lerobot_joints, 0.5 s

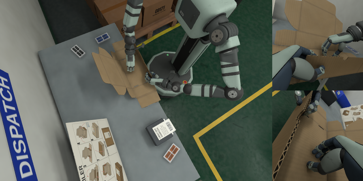R joints 115 -9 15 95 -19 5 -49, 480 31 15, 1 0 -100, 44 90 0, 19, tips 13 23 104, 18 55 105, 4 54 105, -10 55 102. L joints 17 69 118 115 -5 -10 -54, 400 130 43, -3 -94 -34, -100 4 -1, 4, tips 14 -36 100, 18 -53 104, 3 -53 103, -11 -57 102. Torso joints 720. Base. Camera 691 459 977, -16 -26 -95, -89 45 3
{"right_j1.pos": 114.5, "right_j2.pos": -9.1, "right_j3.pos": 14.6, "right_j4.pos": 95.2, "right_j5.pos": -19.0, "right_j6.pos": 5.0, "right_j7.pos": -49.3, "right_grip.pos": 24, "right_thumb_x.pos": 12.7, "right_thumb_y.pos": 23.0, "right_thumb_z.pos": 104.4, "right_index_x.pos": 18.0, "right_index_y.pos": 55.0, "right_index_z.pos": 105.5, "right_middle_x.pos": 3.7, "right_middle_y.pos": 54.2, "right_middle_z.pos": 105.3, "right_ring_x.pos": -10.2, "right_ring_y.pos": 55.0, "right_ring_z.pos": 102.2, "left_j1.pos": 17.3, "left_j2.pos": 69.1, "left_j3.pos": 118.3, "left_j4.pos": 115.1, "left_j5.pos": -5.3, "left_j6.pos": -9.6, "left_j7.pos": -54.3, "left_grip.pos": 5, "left_thumb_x.pos": 14.2, "left_thumb_y.pos": -36.3, "left_thumb_z.pos": 100.2, "left_index_x.pos": 17.5, "left_index_y.pos": -53.1, "left_index_z.pos": 103.8, "left_middle_x.pos": 3.3, "left_middle_y.pos": -53.3, "left_middle_z.pos": 103.1, "left_ring_x.pos": -10.5, "left_ring_y.pos": -56.6, "left_ring_z.pos": 102.2, "t1.pos": 719.8, "forward.pos": 0.0, "left.pos": 0.0, "turn_left.pos": 0.0}

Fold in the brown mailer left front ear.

{"right_j1.pos": 112.9, "right_j2.pos": -9.0, "right_j3.pos": 13.9, "right_j4.pos": 94.4, "right_j5.pos": -18.8, "right_j6.pos": 5.0, "right_j7.pos": -49.9, "right_grip.pos": 22, "right_thumb_x.pos": 9.1, "right_thumb_y.pos": 23.7, "right_thumb_z.pos": 104.4, "right_index_x.pos": 17.0, "right_index_y.pos": 52.9, "right_index_z.pos": 105.5, "right_middle_x.pos": 3.8, "right_middle_y.pos": 54.3, "right_middle_z.pos": 105.3, "right_ring_x.pos": -10.2, "right_ring_y.pos": 55.0, "right_ring_z.pos": 102.2, "left_j1.pos": 17.6, "left_j2.pos": 68.6, "left_j3.pos": 118.1, "left_j4.pos": 115.0, "left_j5.pos": -5.1, "left_j6.pos": -9.3, "left_j7.pos": -54.4, "left_grip.pos": 0, "left_thumb_x.pos": 14.8, "left_thumb_y.pos": -51.9, "left_thumb_z.pos": 93.1, "left_index_x.pos": 17.1, "left_index_y.pos": -39.4, "left_index_z.pos": 98.8, "left_middle_x.pos": 3.6, "left_middle_y.pos": -47.6, "left_middle_z.pos": 101.5, "left_ring_x.pos": -10.5, "left_ring_y.pos": -51.0, "left_ring_z.pos": 102.3, "t1.pos": 718.9, "forward.pos": 0.0, "left.pos": 0.1, "turn_left.pos": 0.0}
